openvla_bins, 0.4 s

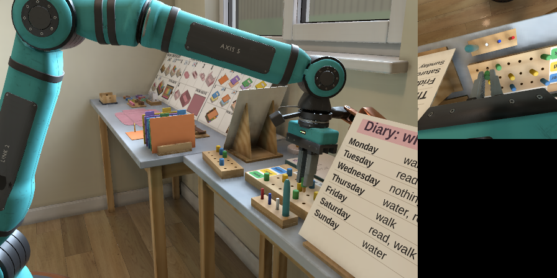R 211 88 821, -8 97 24, -42 -25 87, 12. Camera 404, -2 -96 -28

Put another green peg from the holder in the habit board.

128 136 130 128 128 128 1
